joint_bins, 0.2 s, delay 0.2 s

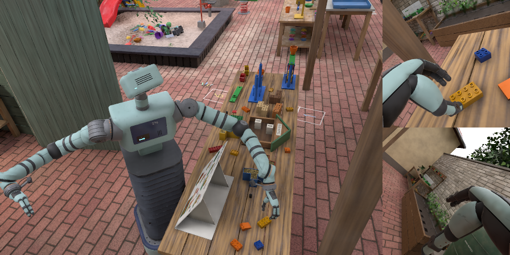R joints -30 53 58 92 151 -78 -43, 298 -599 1003, 57 23 -79, 73 29 61, 81, tips 13 -10 103, 18 89 104, 3 90 105. L joints 45 61 -41 67 88 -45 34, 623 392 804, 5 -31 -95, -99 -15 0, 43, tips 13 -12 104, 20 -67 105, 5 -67 105. Torso joints 223. Base. Camera 1271 -187 1946, -76 27 -59, 39 92 -7

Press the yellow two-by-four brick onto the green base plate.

128 128 128 128 128 128 128 255 128 128 128 128 128 128 128 128 128 128 121 127 120 124 133 124 118 128 124 128 128 129 128 128 129 128 128 128 128 128
